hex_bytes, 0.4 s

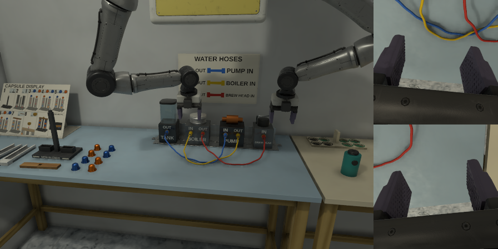R 381 345 1025, 3 98 19, 99 0 -16, 70. L 10 345 1083, 4 98 19, 99 -1 -16, 70. Base. Camera 549, 0 34 94, 100 1 0

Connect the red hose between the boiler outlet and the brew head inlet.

7D38167CD8008008004097E27F07D080080080041E800800800
